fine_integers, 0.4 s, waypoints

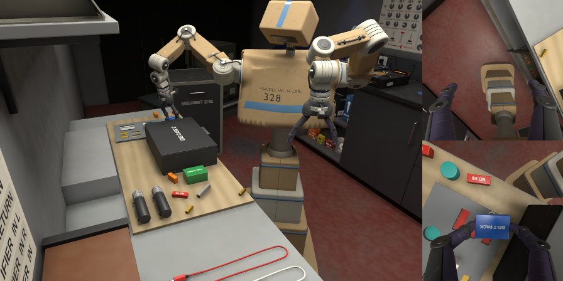R -76 -566 85, -13 16 -98, 60 80 6, 56, tips 0 -37 146, 0 36 146. L 405 60 228, 0 0 -100, 0 -100 0, 126, tips 0 75 146, 0 -74 147. Base. Camera 1358 -148 686, -89 -13 -45, -14 99 -1
-7591,-56637,8525,-9251,-28122,-1728,5641,0,-3708,14594,0,3593,14637,40517,5962,22823,-31394,14,36,12610,0,7456,14602,0,-7403,14656,0,0,0

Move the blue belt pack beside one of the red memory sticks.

-9524,-52737,7982,-13011,-26260,-1803,4130,0,-2393,14382,0,1632,14233,40481,5903,22815,-31404,14,32,12610,0,7456,14602,0,-7403,14656,-8,-27,3
